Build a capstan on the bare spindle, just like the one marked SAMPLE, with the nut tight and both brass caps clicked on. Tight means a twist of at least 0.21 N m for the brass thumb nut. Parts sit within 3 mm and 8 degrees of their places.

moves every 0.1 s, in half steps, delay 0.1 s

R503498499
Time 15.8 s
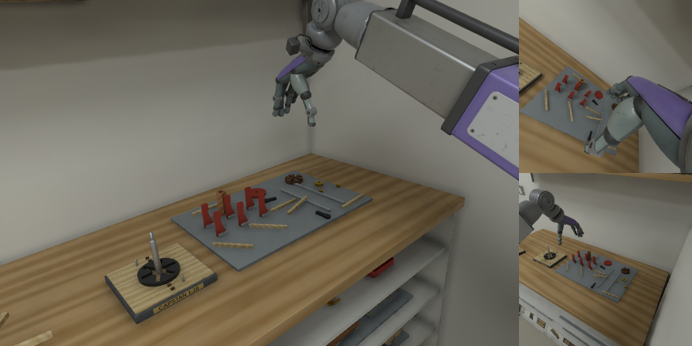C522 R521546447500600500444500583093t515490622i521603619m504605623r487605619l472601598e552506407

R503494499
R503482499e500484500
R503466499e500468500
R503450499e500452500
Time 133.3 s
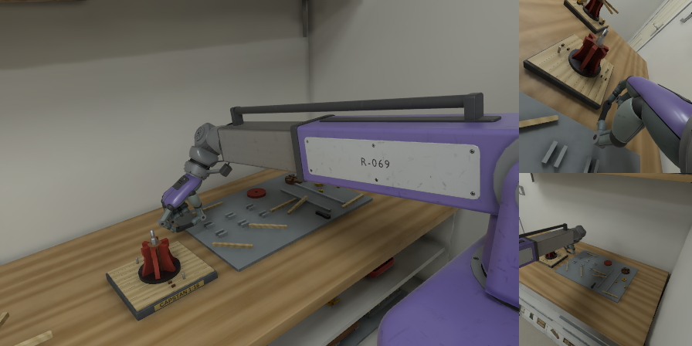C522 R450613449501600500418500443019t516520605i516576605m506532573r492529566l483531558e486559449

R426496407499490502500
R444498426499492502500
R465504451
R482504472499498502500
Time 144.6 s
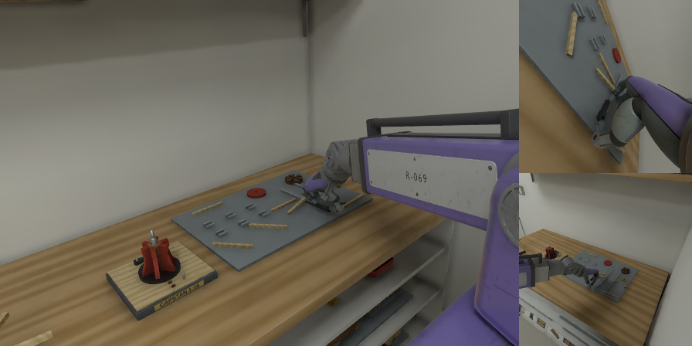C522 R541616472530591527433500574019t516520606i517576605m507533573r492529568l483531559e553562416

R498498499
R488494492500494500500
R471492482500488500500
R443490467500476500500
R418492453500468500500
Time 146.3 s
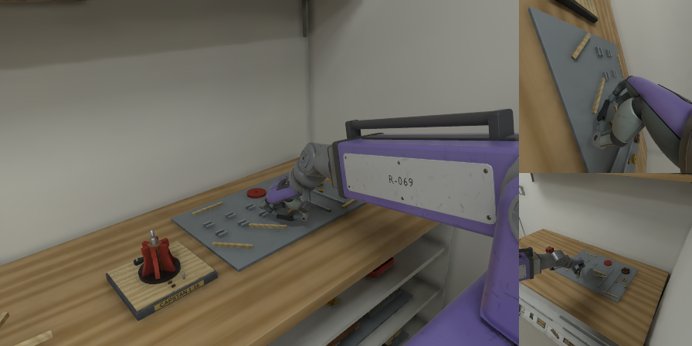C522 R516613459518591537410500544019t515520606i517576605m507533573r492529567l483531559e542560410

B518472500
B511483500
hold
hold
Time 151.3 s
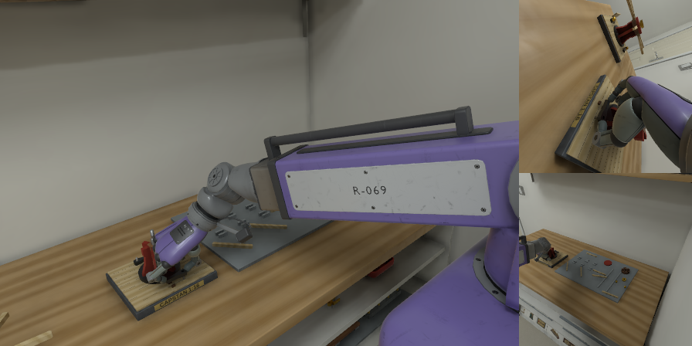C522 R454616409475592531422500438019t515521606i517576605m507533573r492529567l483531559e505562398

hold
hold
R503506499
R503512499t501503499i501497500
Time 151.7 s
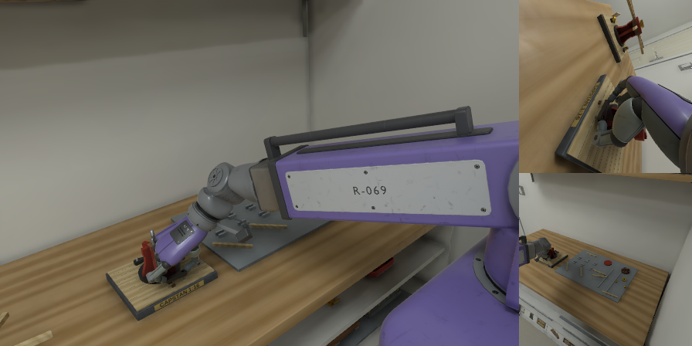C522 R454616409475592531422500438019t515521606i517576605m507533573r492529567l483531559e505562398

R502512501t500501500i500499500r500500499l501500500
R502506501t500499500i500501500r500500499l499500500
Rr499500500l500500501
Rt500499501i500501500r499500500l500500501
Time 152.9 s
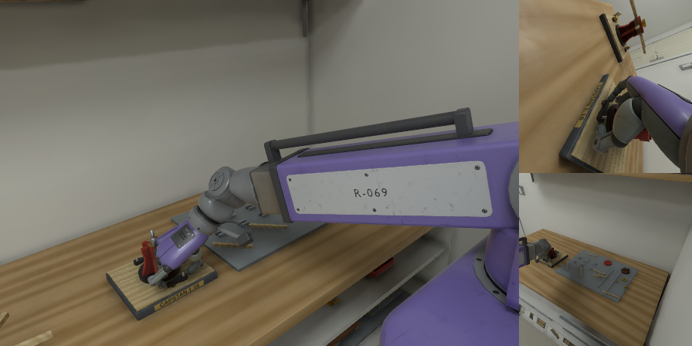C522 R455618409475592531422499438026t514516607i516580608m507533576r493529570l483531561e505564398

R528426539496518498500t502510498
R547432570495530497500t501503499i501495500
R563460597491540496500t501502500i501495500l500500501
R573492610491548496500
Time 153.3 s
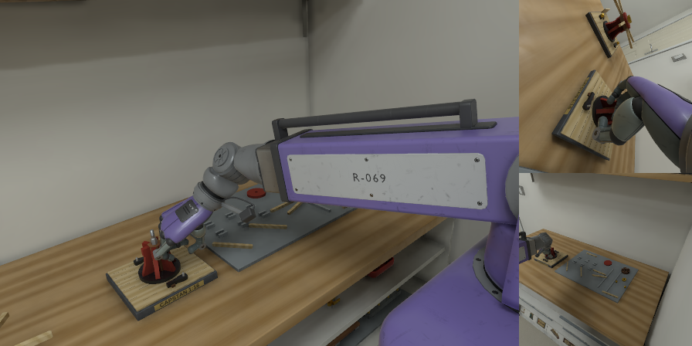C522 R459606416479593531415499447012t517527604i517571605m507536587r492531578l482533570e509554401

R580508614491550496500t500502500i500497500
R586512614491550496500t500498500
R587512613491550496500t500501499i501496499m500500498r500499497l501500498
R590512612491552496500t500501500i500499500m500501500r500500499l501500500
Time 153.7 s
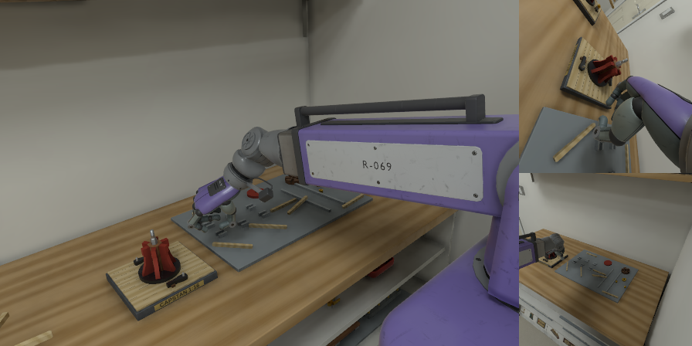C522 R474606438491595529403498476009t518527604i518567605m507536587r492531579l482532571e520553414

R591512608490550498500t500502499i500498499
R593514604489548499500t500501500i500502500l500500502
R596514603491548500500i500502500l500500501
R600512603491550500500
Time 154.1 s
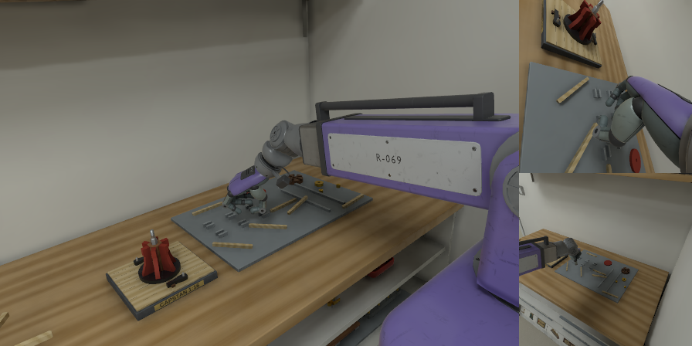C522 R492609459501598522400499510007t518529603i518565605m507537586r492531578l482532570e532555427

R602512600491550500500
R603512596490550502500
R606512595492550503500
R611512595492550503500
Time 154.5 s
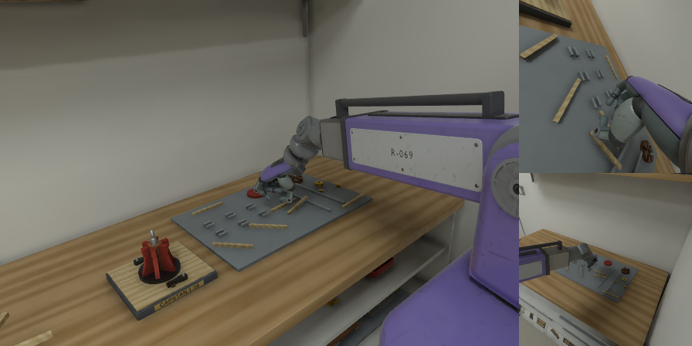C522 R512611478506599513409500542008t518529604i518567605m507537586r492531578l482532570e544557440

R610514592494548504500
R613514589493550506500
R612512587493548506500
R614512583495548506500
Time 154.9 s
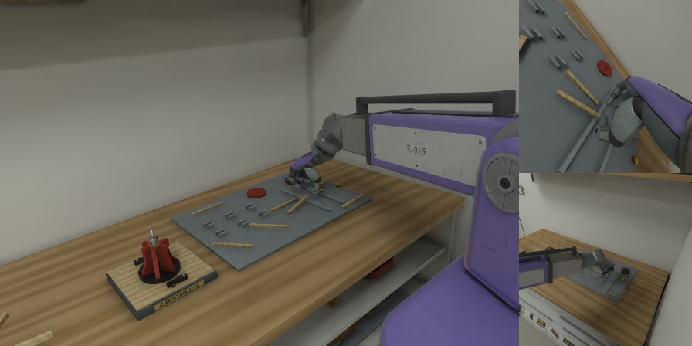C522 R533614496505600506428500570008t518529604i518567605m507537586r492531578l482532570e558559453

R615514579495548506500
R602514566497542505500
R576514550498532504500
R545510527499518502500
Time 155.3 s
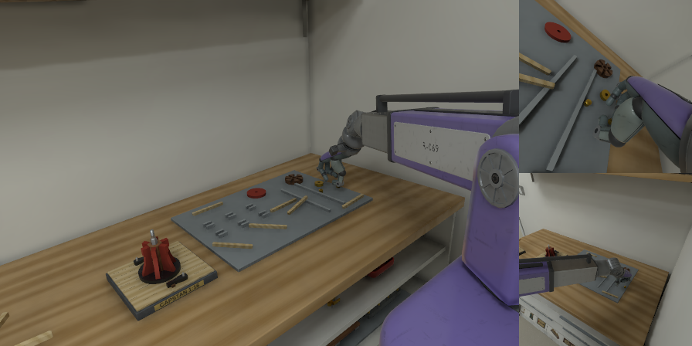C522 R555616512501600500453500588008t518529604i518567605m507537586r492531578l482532570e573561464

R521506512500508500500
hold
hold
hold
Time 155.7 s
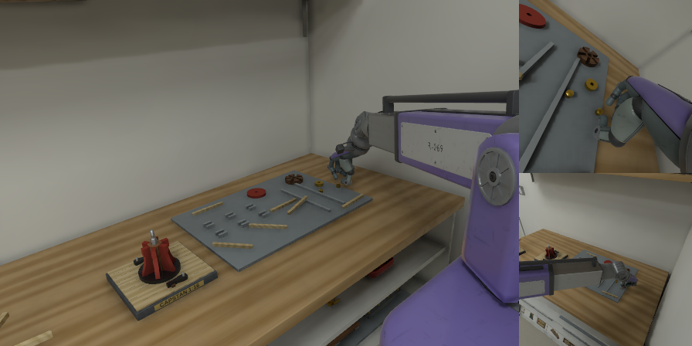C522 R561618516500600500460500592008t518529604i518567605m507537586r492531578l482532570e576563467

hold
hold
hold
R499498497
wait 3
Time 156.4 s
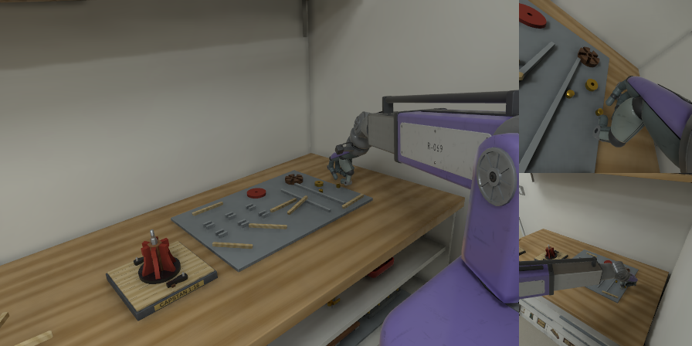C522 R560618515500600500460500592008t518529604i518567605m507537586r492531578l482532570e576563467

R496510498
R494520499499502502500
R496526500
R498524499
R501516498
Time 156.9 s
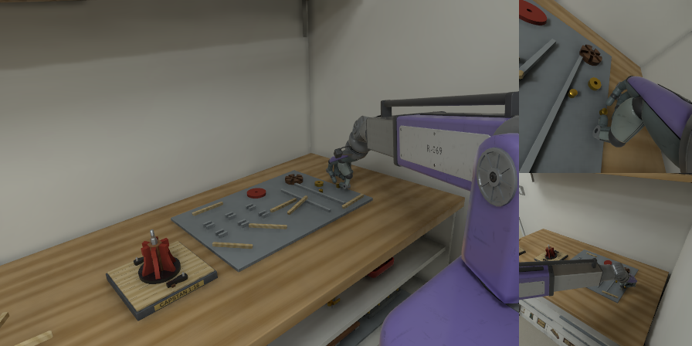C522 R560621515499600499461500592008t518529604i518567605m507537586r492531578l482532570e575566467

hold
hold
Rt500501500
Rt500505500i500497501
hold
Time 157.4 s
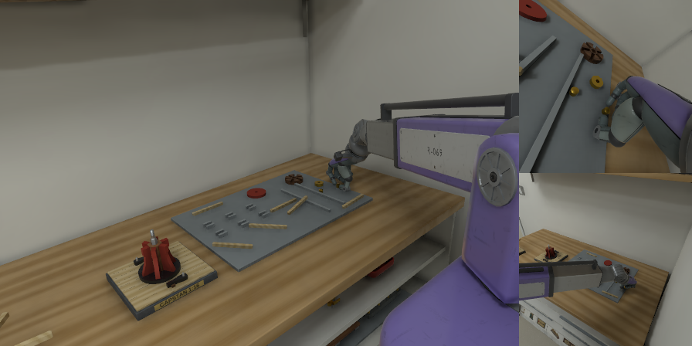C522 R559623516499600500461500592007t518530604i518566604m507537586r492531578l482532570e575567467

Ri500497501
Rt500502500i500496500
hold
Rt500502500i501496500
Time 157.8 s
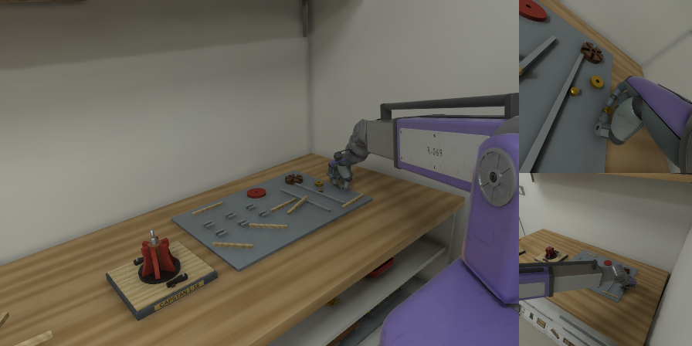C522 R559623516499600500461500592000t518534604i518562604m507537586r492531578l482532570e575567467

Ri501496500
Rt500499500i500501501
Rt500500499i500499500m500499499r500500498l501500499
R501500498t500502498i500498499m500498496r500499496l501499496
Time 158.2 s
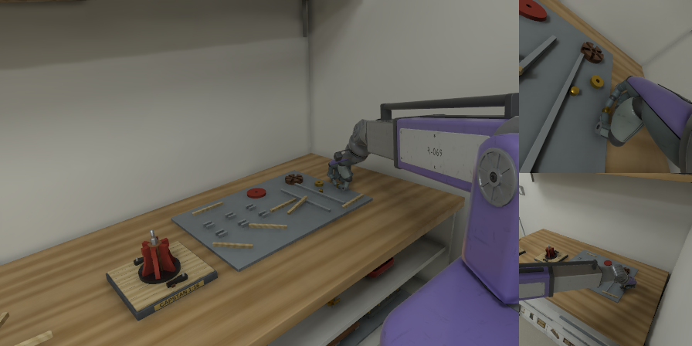C522 R560623515499600499461500592000t518535603i519560603m507537586r492531578l482532570e575567467

R501490498l502499496
R501478498t500503499i500497499m500498496r500499496l502499496
R501468498i500496499m500498496r500499496l501499496
R500466500t500501500i500497500m500498496r500499496
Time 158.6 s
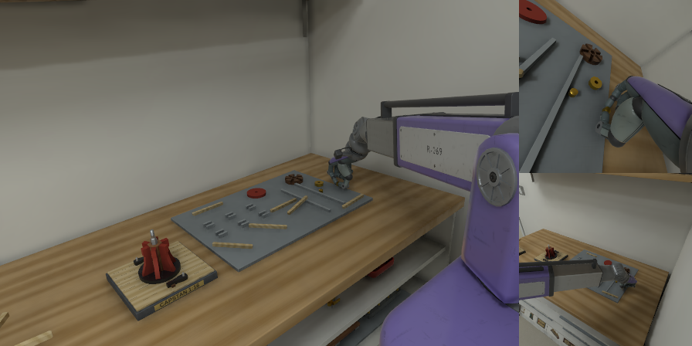C522 R560621515499600499461500592000t518536603i519560603m507534582r492530574l483531565e575566467

R500476500i500498500m500499496r500499496l500500498
Rr500500497
Rl500501501
Ri501498498
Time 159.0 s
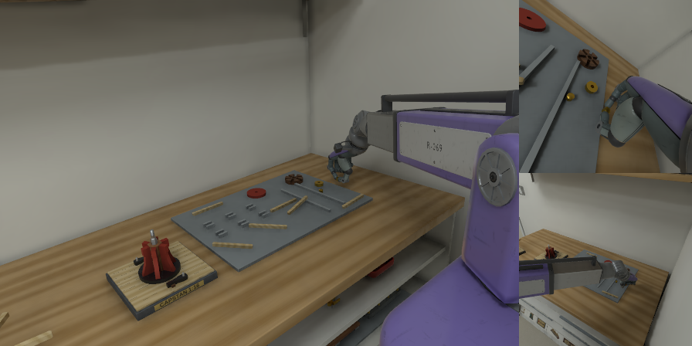C522 R560617515499600499461500592000t518536604i519560604m507533578r492530570l483530562e575562467

hold
R492496494
R476492485500502500500
R450488470500506500500
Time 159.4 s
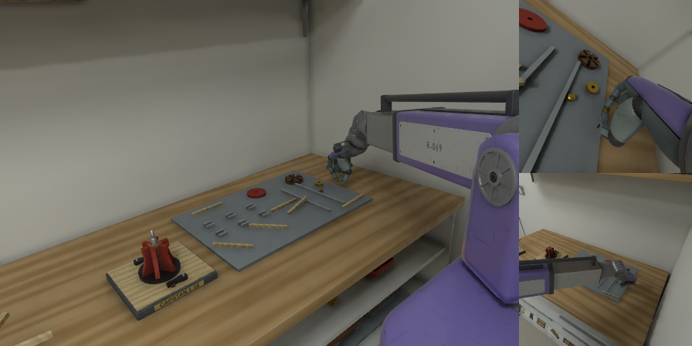C522 R558617515499600499461500592000t518536604i519560604m507533577r492530570l483531563e575562467

R420488454500510500500
R400488441501510498500
R389492431501512498500
R388494427500512500500i500497499
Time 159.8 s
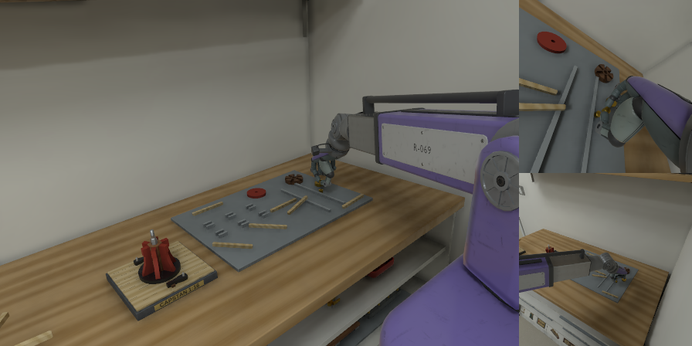C522 R542615506500600500467500594000t518536604i519560604m507533577r492530570l483531563e562560458

R390496423499512502500t500502499i500496499r500500498l501500500
R394496418499512502500t500503499m500500499r500500497l501500499
R396496415500512500500i501495498m500500497r500500496l501500498
R400496412500512500500t501504498m500500497
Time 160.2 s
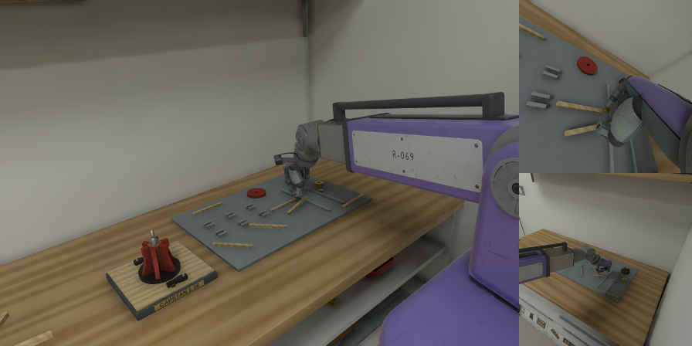C522 R520614490500600500476500597000t518536604i519559604m507533577r492530569l483531562e542559443

R402496411499512502500m500500497r500500496l501500499
R404496407499512502500l501500499
R406494404500512500500
R411496402500512500500
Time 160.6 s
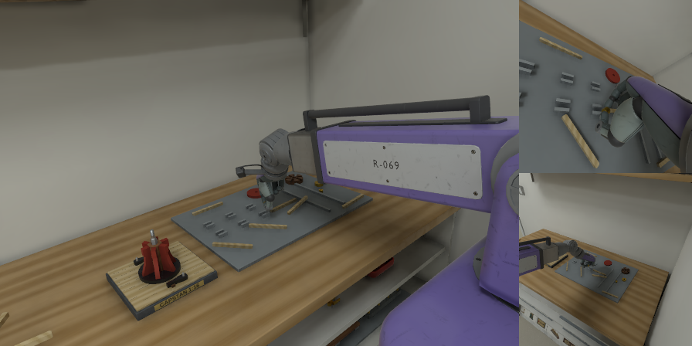C522 R501614472500600500484500599000t518536604i519559604m507533573r492530566l483531559e525559427

R414496399497514501500
R417496398497514501500
R419494394497512501500
R424496392499512502500
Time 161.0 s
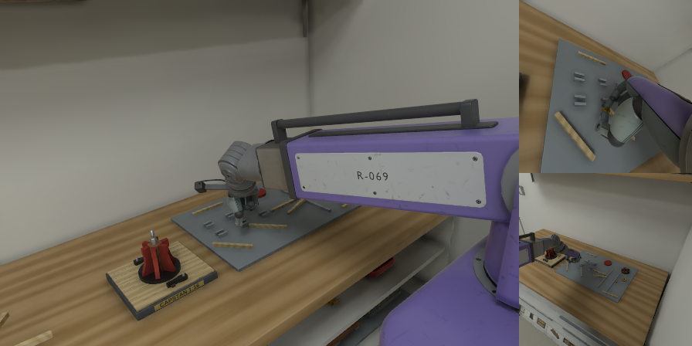C522 R483613452500600500494500600000t518536604i519559604m507533573r492530566l483531559e508558409

R427496390499512502500
R430496389498512499500
R431496387498512499500
R439498393497512501500
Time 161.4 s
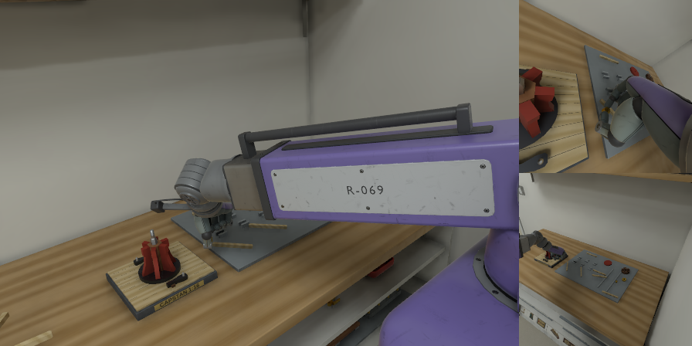C522 R469612430500600501502499600000t518536604i519559604m507533573r492530566l483531559e495557391

R450500402497512501500
R464504424
R478508452496506500500
R489508475
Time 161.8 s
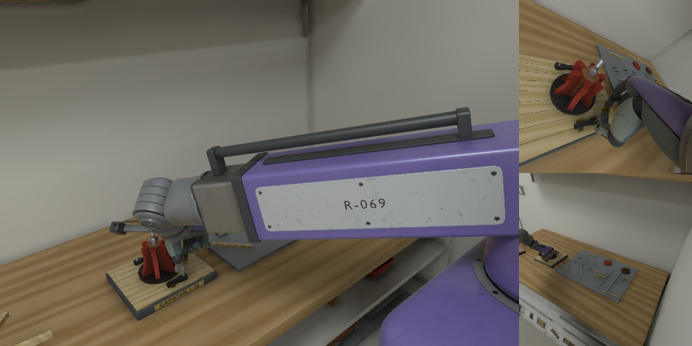C522 R459613412500600501509499600000t518536604i519559604m507533573r492530566l483531559e484558375

R496504489t499503499i500496498
R499500497500500500500t499502499i500497498m500500501r499500500l500500502
R502498501t500502499m500500503r499500501l500500503
Rr499500502l500500504
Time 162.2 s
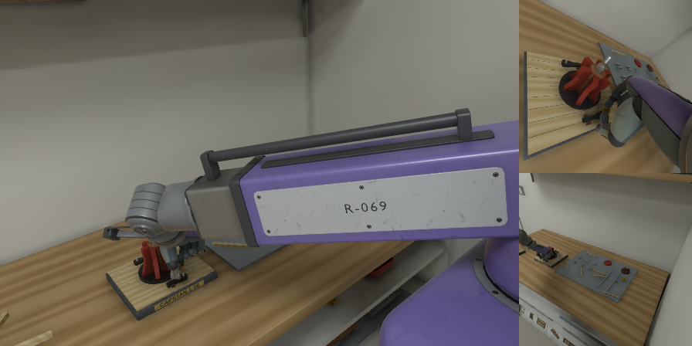C522 R458614410500600500510500599000t518536604i519559604m507533574r492530567l483531559e482558373

Rm500500503r500500502
hold
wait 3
R504498502
hold
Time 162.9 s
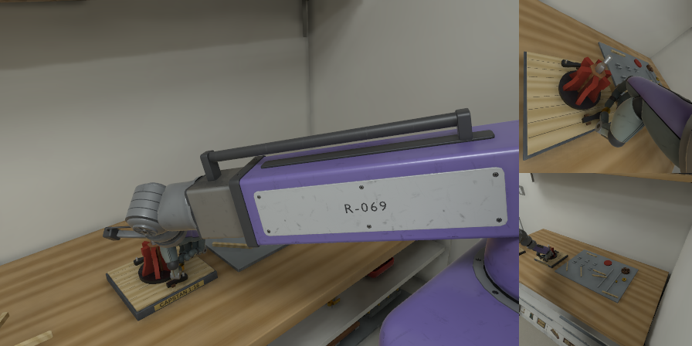C522 R458614410500600500510500599000t518536604i519559604m507533577r492530570l482530562e482558373

hold
hold
R504502500
R505506498
R505506498
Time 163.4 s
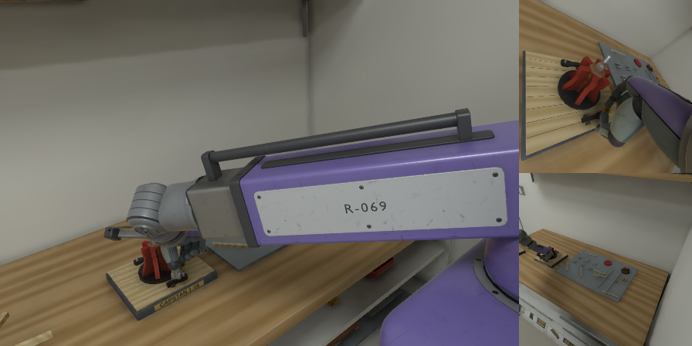C522 R458614410500600500510500599000t518536604i519559604m507533577r492530570l482530562e482559373

R503504499
R502504501
R502508501
R502508501
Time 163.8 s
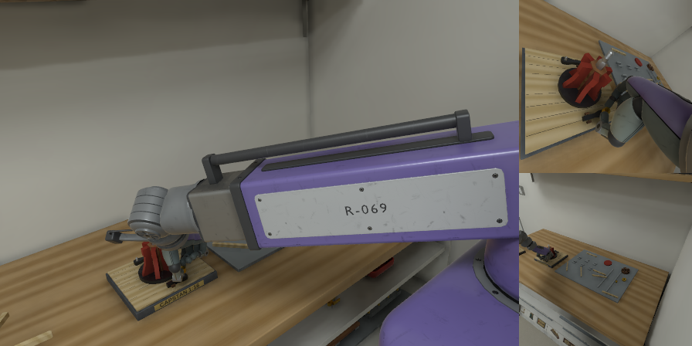C522 R459615410500600500510500599000t518536604i519559604m507533577r492530570l482530562e483560373

R502508501
R502506501
hold
hold
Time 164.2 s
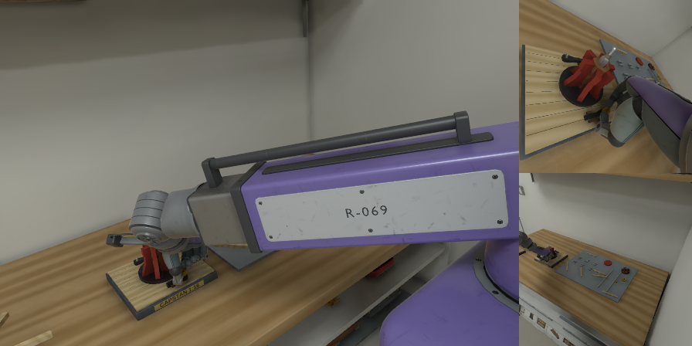C522 R459617410500600500510500599000t518536604i519559604m507533577r492530570l482530562e482561373

hold
R502500501t500501499i500499499
Rt499500500i500501500
Rt500499500
hold
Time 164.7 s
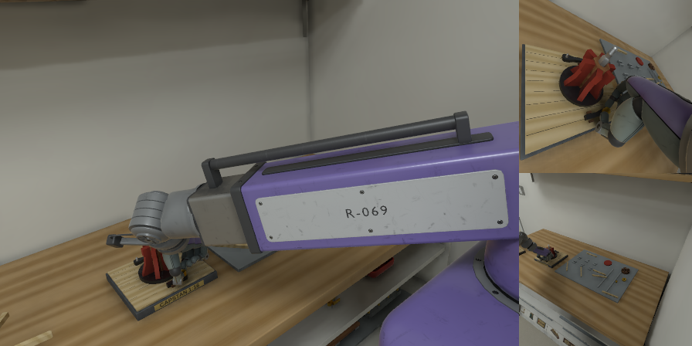C522 R459617410500600500510500599000t518535604i519560604m507533577r492530570l482530562e482561373

Rt500498500i500501500
Rt500498500
Rt500495500i499505501r500500501
Rm500501503r500501503l500500502
Rm500502505
R503490499t499500500m499503505r499501503l500501502
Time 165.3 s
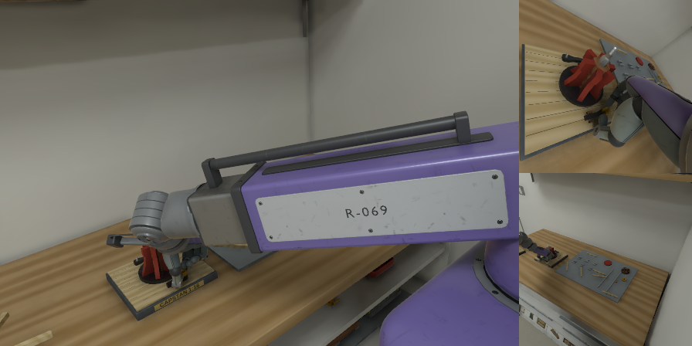C522 R459617410500600500510500599005t518530604i518565605m507534579r492530572l482530563e482561373

R503476497m499501503r499501503l500501502
R503474488m500501503r499501503l500501503
R502484477m500501503r500501503
R502496477m500501503r500500502l500501502
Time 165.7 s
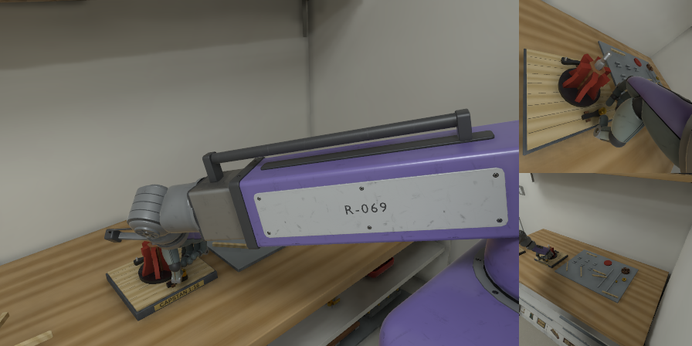C522 R459614408500600500510500599006t517530604i518566605m506535584r491531575l482531566e483559372

R502504486l500501502
R502510496m500500502r500500501l500501504
R503516499
R502520501l500500502
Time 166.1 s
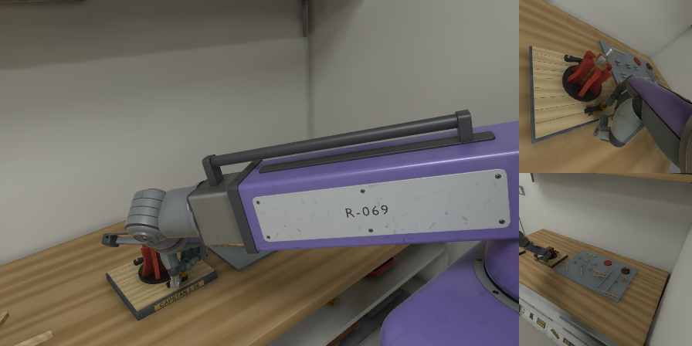C522 R459614406500600501510499599005t517530604i518565604m506536586r491532578l482532569e483559369

R503524499
R501524498i499501504
hold
R500520496496498498500i499503507
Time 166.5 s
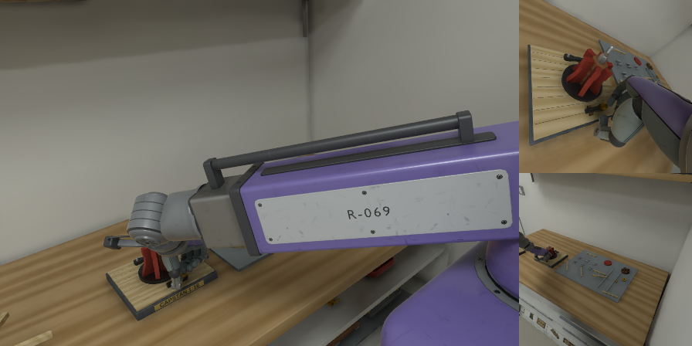C522 R459615407499600501510499599005t517530604i519564600m506536587r491532578l482532570e483560369

Ri498503508
Ri498504509
R500518496i498504509
R500508496i498505509
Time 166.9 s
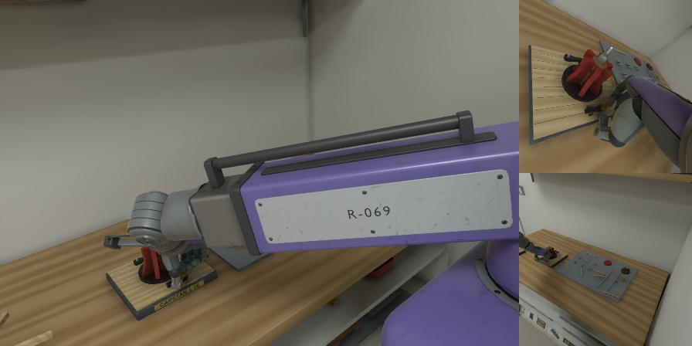C522 R459615406499600501510499600005t517530604i519563602m506536587r491532578l482532570e483560369

R501496498t501499500i498507509
R507486514496498498500
R517478539498494499500t500499500
R533482577498486499500i500503500
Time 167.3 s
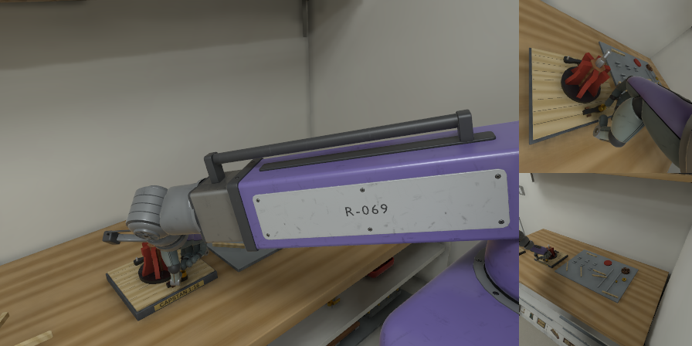C522 R459613408500600500509500600008t518529604i517569610m506536587r491532578l482532570e484558370

R549492608500480500500i501498496
R561502625500478500500i501497495
R567504628500478500500
R570504625502476501500
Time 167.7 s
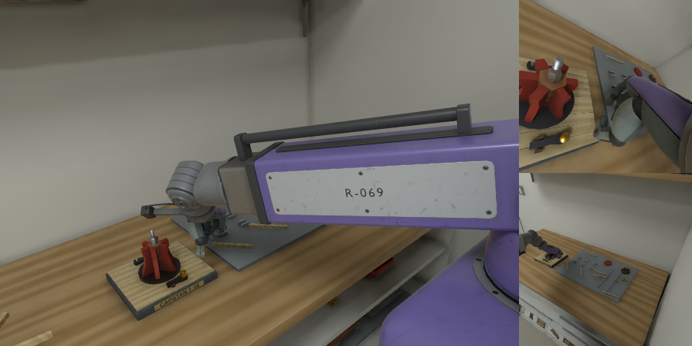C522 R467611425500600499497501600008t517529604i518568607m506536587r491532578l482532570e493556386

R574504622502476501500i500499499
R581506621502478501500
R586506619502478501500
R591504614502478501500
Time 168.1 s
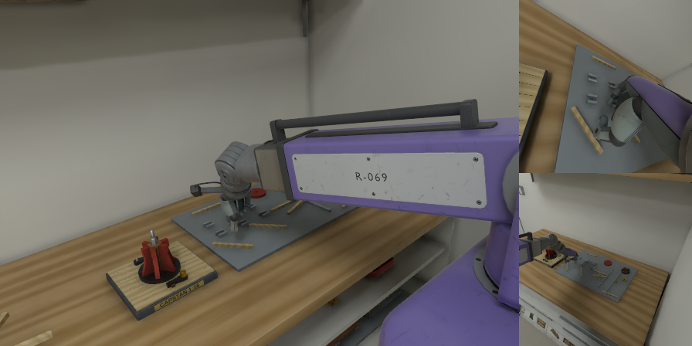C522 R483613453500600499479501598007t517529604i518567605m506536587r491532578l482532570e508557406

R592504611502478501500
R597504606502478501500
R600504603503478499500
R604504599503478499500
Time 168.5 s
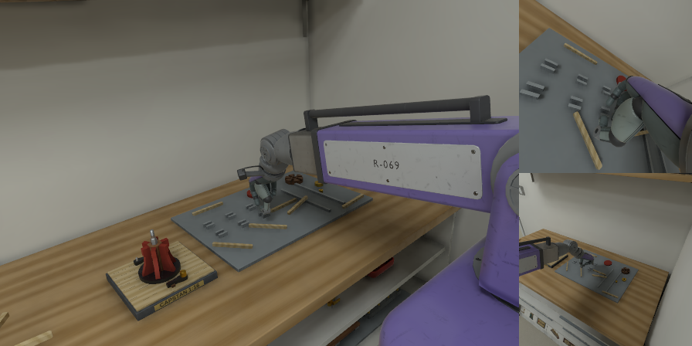C522 R502614475500600499464501593007t517529604i518566605m506536587r491532578l482532570e525558427

R608504596502478501500
R610504590502478501500
R615504586502478501500
R614506579501478498500
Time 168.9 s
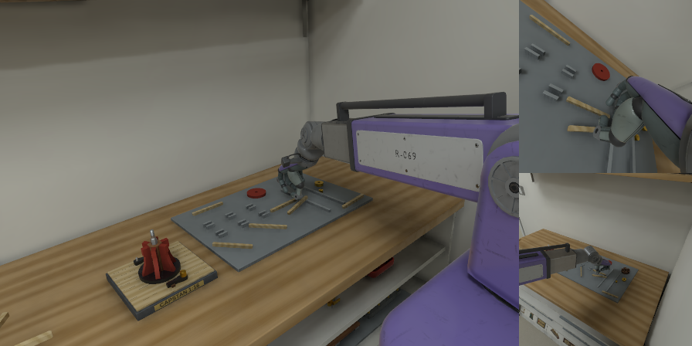C522 R523615494500600499450500587007t517529604i518566605m506536587r491532578l482532570e545560446

R611508571501478498500
R589508554501484498500
R563508536500490500500
R530506516500494500500
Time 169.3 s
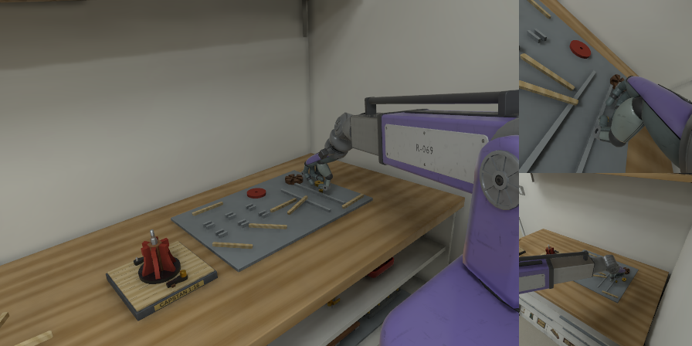C522 R543617506500600499439500580007t517529604i518566605m506536587r491532578l482532570e564562461

R511502505
hold
hold
hold
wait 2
